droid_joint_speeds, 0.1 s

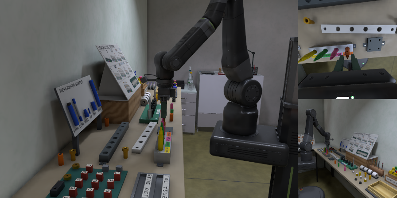R joints -42 22 112 0 46 27, 359 179 134, 0 0 -100, 25 -97 0, 22. Torso joints 443. Base. Camera 54 1136 437, 35 -91 -23, -93 -36 0

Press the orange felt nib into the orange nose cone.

[0.00, 0.00, 0.00, 0.00, 0.00, 0.00, 0.80, 0.000, 0.000, 0.000, 0.00]
